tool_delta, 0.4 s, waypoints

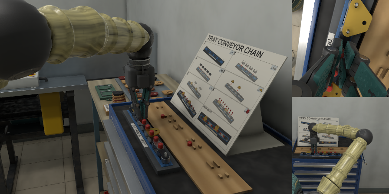R -21 374 870, 1 100 0, 96 -1 29, 7. Camera 1400, 0 35 94, 100 1 0

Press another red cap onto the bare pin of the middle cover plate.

R500500514501500501493
